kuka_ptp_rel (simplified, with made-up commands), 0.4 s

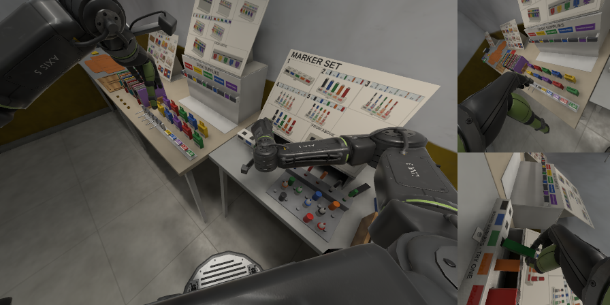R joints 75 50 -99 123 -5 -96 46, 523 -278 110, 45 -75 -49, 89 35 28, 7, tips 17 30 124, 16 61 125, 7 44 63, -10 42 56, -22 41 51. L joints 100 28 -71 90 -113 96 -123, 555 99 300, 0 0 -100, -100 0 0, 96, tips 15 12 123, 21 -106 124, 4 -106 125, -13 -107 122, -28 -104 102. Torso joints 378. Base. Camera 99 -18 524, 64 -14 -75, -21 -98 0

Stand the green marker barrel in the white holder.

R: PTP_REL {A1 0.16, A2 -4.09, A3 -1.81, A4 -2.39, A5 -0.88, A6 -3.41, A7 -4.89}
R: GRIP(0.0)
